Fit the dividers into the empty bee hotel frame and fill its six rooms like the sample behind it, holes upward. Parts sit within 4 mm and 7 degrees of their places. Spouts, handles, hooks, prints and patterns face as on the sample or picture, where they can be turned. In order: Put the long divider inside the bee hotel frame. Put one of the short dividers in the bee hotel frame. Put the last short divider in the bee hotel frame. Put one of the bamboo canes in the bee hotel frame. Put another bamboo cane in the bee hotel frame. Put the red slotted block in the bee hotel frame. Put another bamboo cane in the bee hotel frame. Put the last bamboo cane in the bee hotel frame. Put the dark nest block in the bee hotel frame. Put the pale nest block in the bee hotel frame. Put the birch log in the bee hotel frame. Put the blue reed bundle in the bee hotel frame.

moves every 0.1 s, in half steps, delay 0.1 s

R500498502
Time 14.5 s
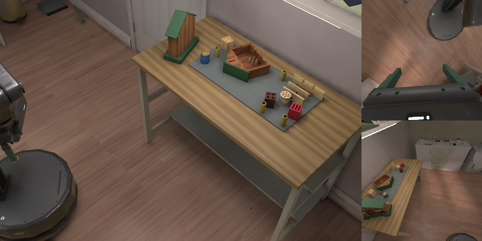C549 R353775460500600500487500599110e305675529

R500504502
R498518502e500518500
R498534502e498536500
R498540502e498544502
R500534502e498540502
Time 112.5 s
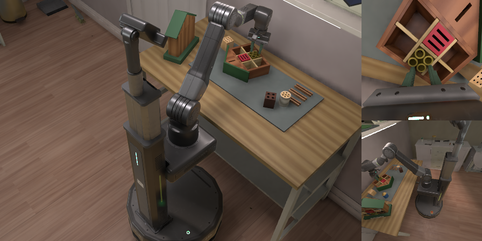C549 R601827664497600501408497539034e544730602

hold
R499494498
R501478494
R501462484
R504464451502498499500
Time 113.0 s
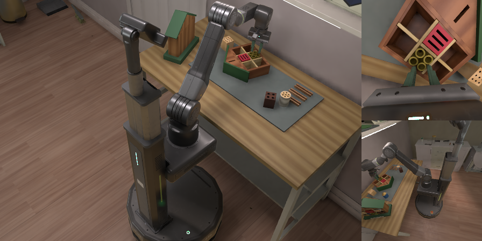C549 R601825663497600501408497539029e544729601

R508474417502496499534
R511486397500496500500
R510498393497494500500
R512504392497494500500
R512504392499494498500
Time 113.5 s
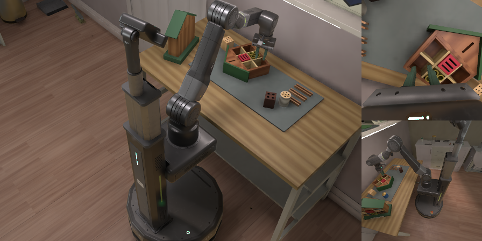C549 R604821640498600501406498535035e542719588

R511502390499494498500
R509502391499494498500
R510502393499494498500
R512504392499494498500
R512502392499494498500
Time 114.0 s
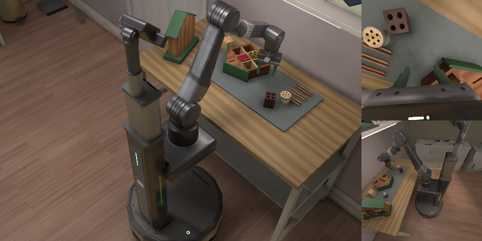C549 R607822611499600501405499530063e541711573

R510502393499494498500
R511502400499494498500
R509502411
R506500435497498500500
R502500457497498500500
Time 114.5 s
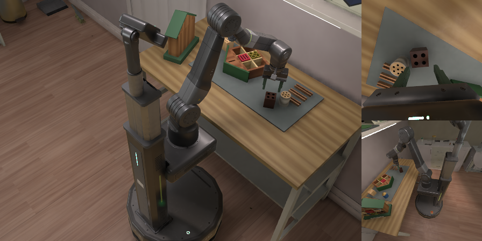C549 R610823584500600501403500525063e541707561

R501500477
R498500487500500500500
hold
R499498498
hold
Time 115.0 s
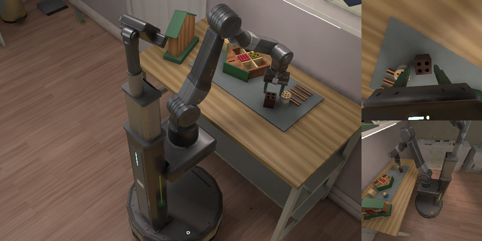C549 R611823580500600500403500525063e541707559

hold
hold
hold
R497500502
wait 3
R495514506
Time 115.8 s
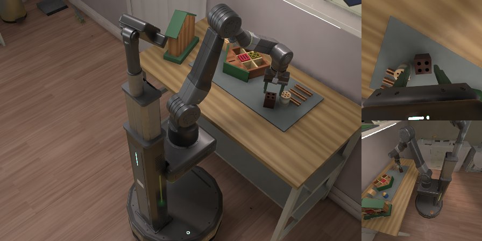C549 R611823580500600500403500525063e541707559

R491528511
R494530509
R497524502
R497514500
hold
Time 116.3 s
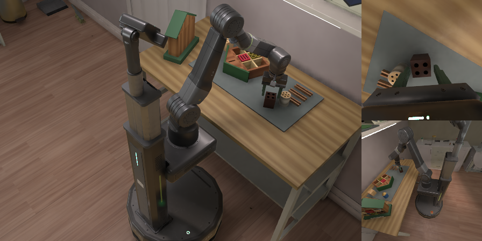C549 R610829582500600500403500525063e544708561

hold
R499498498500500500481
hold
hold
hold
hold
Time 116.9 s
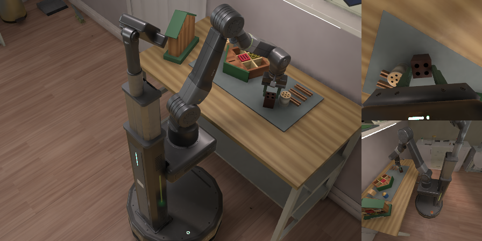C549 R610830582500600500403500525050e544709561

hold
R497496500500500500492
R497478500
R498454501
R499424508500498500500
R495408521500494500500
R488416550500488500500
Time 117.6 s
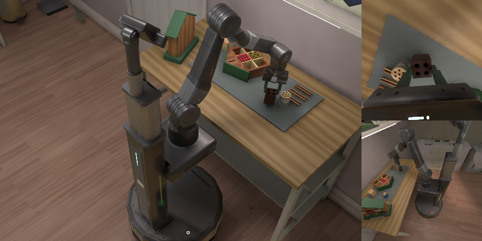C549 R610821582500600500403500524050e539706559

R482438579500482500500
R481466599500478500500
R480488607502478499500
R479498610502478499500
R478500608500478500500
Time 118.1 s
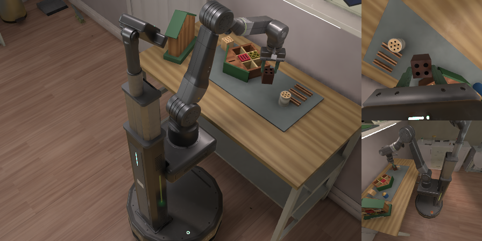C549 R606807604500600500400500508050e534705563

R478500608500478500500
R478498608503478500500
R478498608503478500500
R478498608500480500500
R478498608500480500500
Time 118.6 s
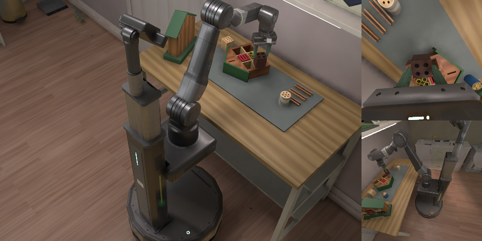C549 R600807633500600500401500487050e536711578

R480498607502478499500
R480500607502478499500
R480502604501478502500
R481510589501484502500
R487518568502490499500
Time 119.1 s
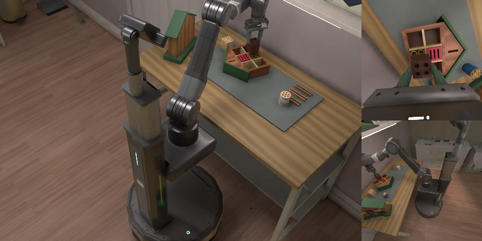C549 R594807666500600499406499466050e537724599

R492520537502494499500
R498518514
R498510501
R499502498
hold
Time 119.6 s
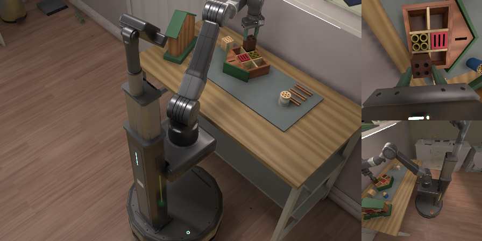C549 R593812673500600500407500463050e538727603

R500498497
hold
hold
hold
R501498494
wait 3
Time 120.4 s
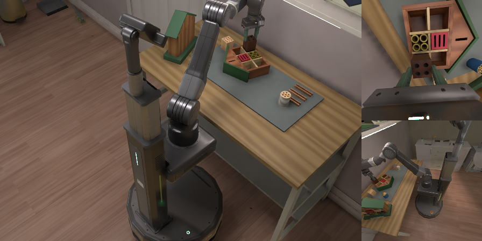C549 R593812673500600500407500463050e538727603

R499504498
R499512498501500502500
R500518497
R500522497
R499532498
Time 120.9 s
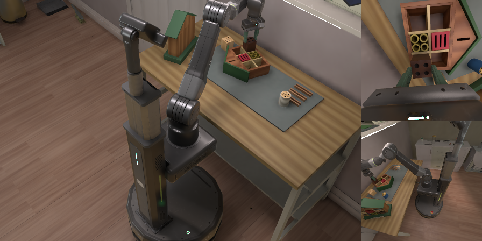C549 R593816673499600500407499463050e538728603

R499542498
R500542497
R500536497
R499524498
R499514498
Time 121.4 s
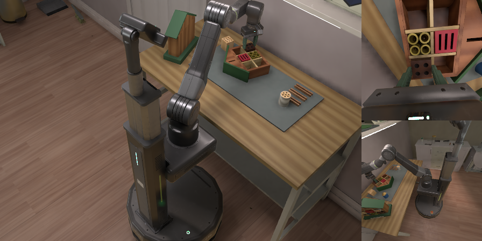C549 R593826673499600500407499463050e540731606

R499506498
hold
hold
R500498497500500500510
R500498497500500500505
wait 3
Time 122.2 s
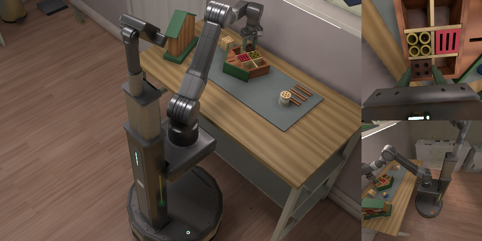C549 R593828673499600500407500463050e540731606

hold
R499496498
R496480501
R489464505500498500500
R466464521500494500500
R441476541500490500510
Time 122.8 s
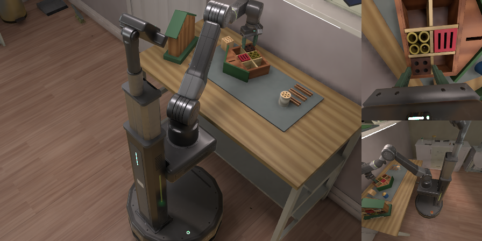C549 R592824674499600500407500462055e539730606

R424490556500486500500
R420502556500486500500
R425506553500488500500
R436506545500488500500
R454504532502492499500
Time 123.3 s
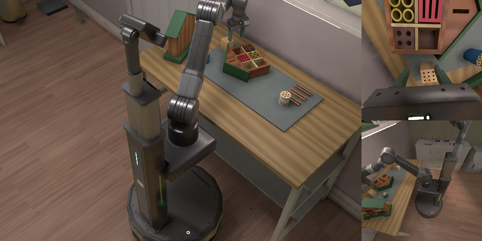C549 R573822687500600500412500452065e530732612

R471502518502496499500
R484500509
R491498504
hold
hold
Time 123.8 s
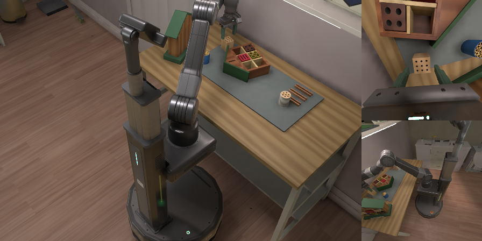C549 R566823693500600500414500448065e526734615

hold
R499514498
R497530500
R497532500
R499524498
R500512497
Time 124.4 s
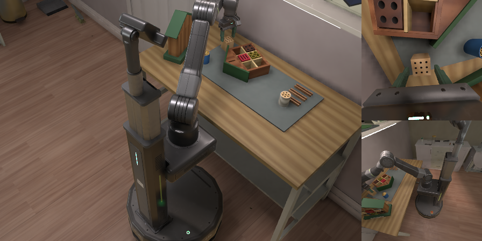C549 R565828693500600500414500449065e526736616

hold
hold
hold
R500498497500500500479
hold
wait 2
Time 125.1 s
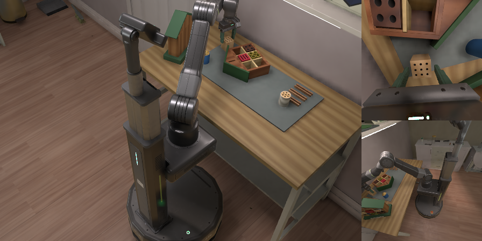C549 R565830693500600500414500449065e526736616

hold
R499498498
R499488498
R499470498500500500492
R501444494
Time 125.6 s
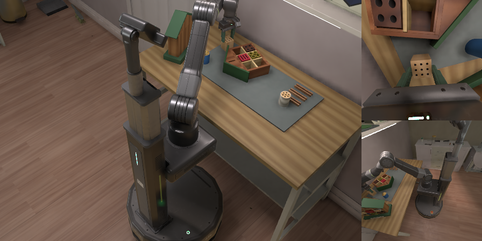C549 R565828693500600500414500449050e526736616

R505420489
R511412473500502500500
R522422451500506500500
R531444429500508500500
R537470413500508500500
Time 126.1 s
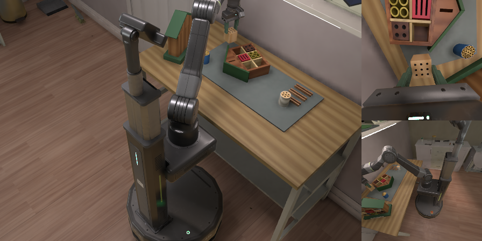C549 R570808684500600500412500452050e526725605

R541488405500508500500
R543496404500506500500
R543498404500506500500
R541498405500508500500
R541498405500508500500
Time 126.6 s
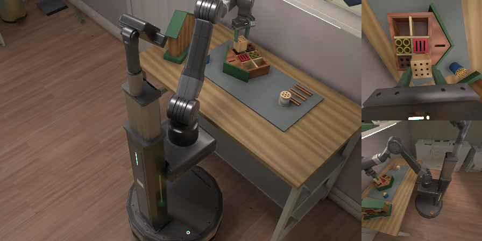C549 R580807661500600501410500457050e528716592

R541500405498508501500
R535506414498506501500
R529516433499504498500
R520520455499502498500
R508520477500502500500
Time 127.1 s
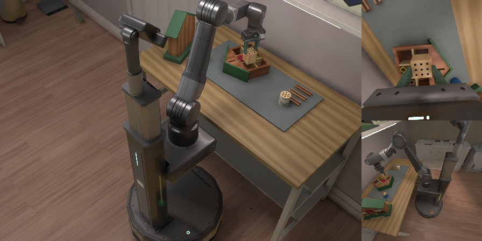C549 R589809640500600500407500462050e531711580

R500514493
R499506498
hold
hold
hold
R499504498
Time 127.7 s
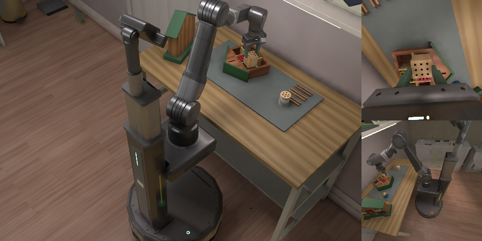C549 R590812638500600500407500463050e532711580

R499512498
R499520498500500503500
R499524498
R499532498
R499540498
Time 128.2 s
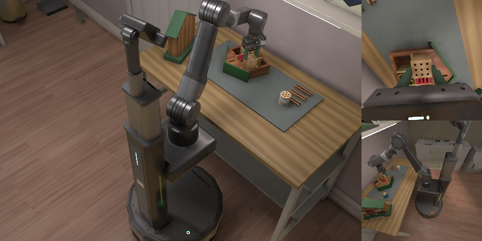C549 R590817638498600500407499463050e533712582

R499542498
R499536498
R499524498
R499516498
hold
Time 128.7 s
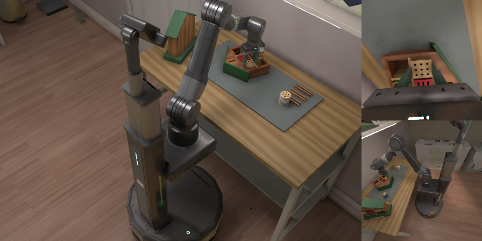C549 R590827639498600500407499463050e536715586

hold
hold
R500500497500500500510
R500498497500500500505
hold
hold
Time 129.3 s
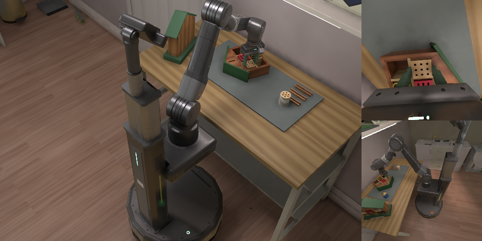C549 R590827638498600500407499463051e536715586

R499496498
R499480496
R505464489502502499500
R524464464502510499500
R541474437500518500510
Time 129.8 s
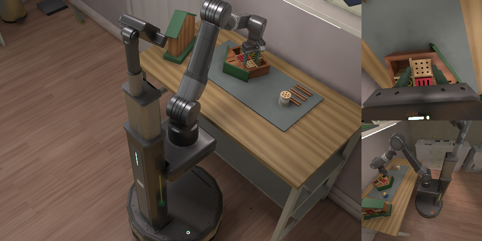C549 R591823637499600501407499464055e535714584

R553488422500522500500
R556498417499524498500
R559504413499526498500
R559504413500526500500
R559502413500526500500
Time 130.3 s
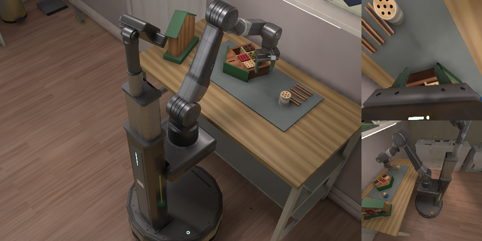C549 R608821613499600501401499488065e542711573

R559502413499526498500
R557504414499526498500
R556504417499526498500
R551502426499524498500
R541502437499518498500
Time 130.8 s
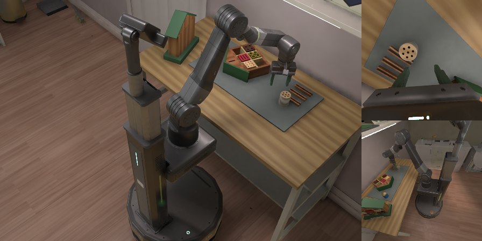C549 R622822592500600501400500510065e549712567

R528502453499512498500
R518500470
R510498483500502500500
R504500492
R499500496
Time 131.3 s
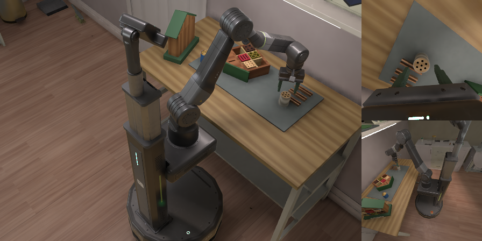C549 R628823583500600501402500518065e553713563

R499498498
hold
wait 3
R496498501
hold
R497498502
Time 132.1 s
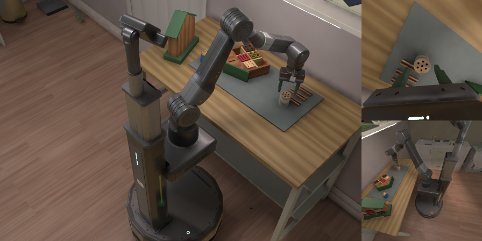C549 R629823583500600500402500518065e553713563

hold
hold
hold
R497514500
R497530502
R497532502
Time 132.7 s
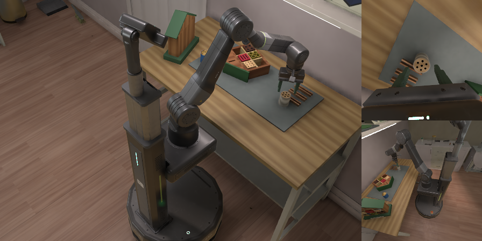C549 R628824583500600500402500518065e554714563

R498524501
R499512498
hold
hold
hold
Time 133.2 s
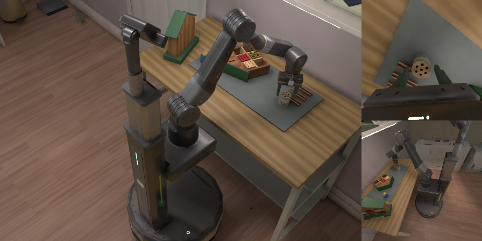C549 R628830583500600500402500518065e556716564

R498498501500498500479
hold
hold
hold
hold
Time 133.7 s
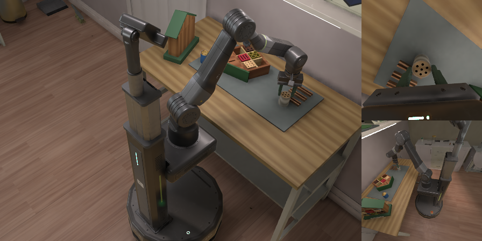C549 R628829584500600500401500517050e556716564

hold
R497488500500500500493
R497470500
R497444502499502498504
R493418507
R483412524500502500500
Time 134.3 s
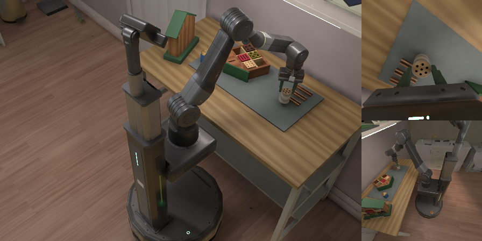C549 R628821584500600500402500518049e553714563

R470422548500504500500
R459448570500506500500
R449474584500508500500
R444490588501508502500
R443498589501506502500
